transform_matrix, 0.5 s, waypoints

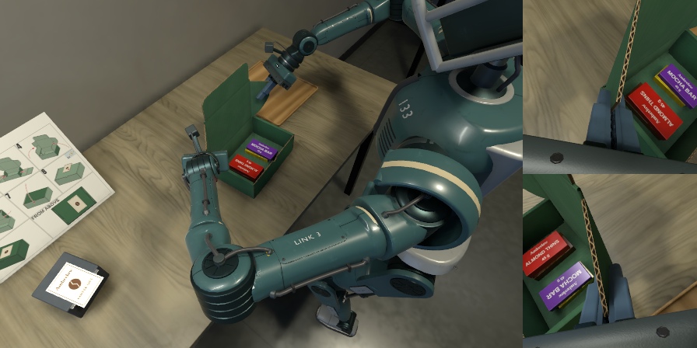R 547 -129 165, 41 61 -68, 84 -55 1, 2. L 542 162 166, 46 -58 -67, -79 -61 -2, 2. Base. Camera 123 562 863, 31 -49 -81, -86 -50 -2
right matrix: 0.361 0.837 0.411 0.547 0.571 -0.547 0.612 -0.129 0.737 0.014 -0.676 0.165; gripper: 0.002
left matrix: 0.403 -0.790 0.463 0.542 -0.539 -0.613 -0.578 0.162 0.740 -0.016 -0.672 0.166; gripper: 0.002
base: 0.000 0.000 0.000

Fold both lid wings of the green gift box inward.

right matrix: 0.495 0.609 0.620 0.531 0.405 -0.793 0.455 -0.115 0.769 0.026 -0.639 0.165; gripper: 0.000
left matrix: 0.522 -0.547 0.654 0.527 -0.377 -0.836 -0.398 0.149 0.765 -0.038 -0.643 0.163; gripper: 0.000
